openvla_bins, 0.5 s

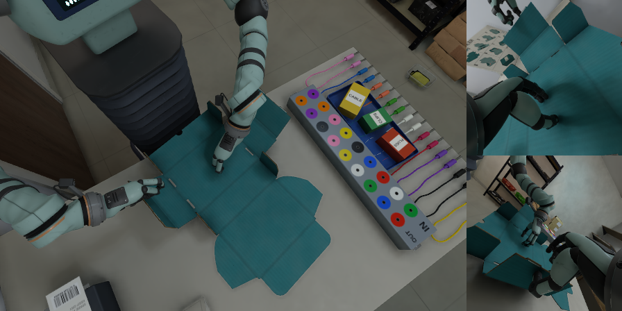R -188 88 586, 32 19 93, 85 -48 -20, 28, tips 13 11 91, 13 67 91, 5 36 63. L -27 9 724, 0 35 94, 48 -82 30, 37, tips 13 -16 104, 17 -64 105, 3 -67 105. Base. Camera 697, 0 -34 -94

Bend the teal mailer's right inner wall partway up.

168 88 130 134 142 121 90 128 128 128 128 128 128 128 128 128 128 128 128 128 128 128 136 128 128 128 128 128 128 128 128 128 128 128 128
